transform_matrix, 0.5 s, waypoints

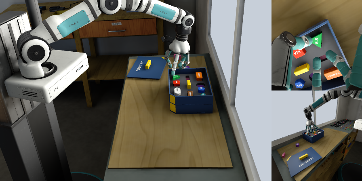R 497 507 950, -18 -4 -98, 89 43 -18, 37, tips 0 -27 147, 113 -36 130, 16 22 147, -15 21 146, -113 -36 129. Base. Camera 928 -918 1708, -37 78 -52, 92 38 -8
matrix: -0.428 0.886 -0.181 0.497 0.903 0.427 -0.044 0.507 0.039 -0.182 -0.982 0.950; gripper: 0.037; thumb: 0.000 -0.027 0.147; index: 0.113 -0.036 0.130; middle: 0.016 0.022 0.147; ring: -0.015 0.021 0.146; little: -0.113 -0.036 0.129
base: 0.000 0.000 0.000

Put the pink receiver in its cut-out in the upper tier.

matrix: -0.428 0.884 -0.188 0.496 0.903 0.427 -0.044 0.509 0.041 -0.188 -0.981 0.949; little: -0.112 -0.036 0.129
base: -0.020 0.055 0.000
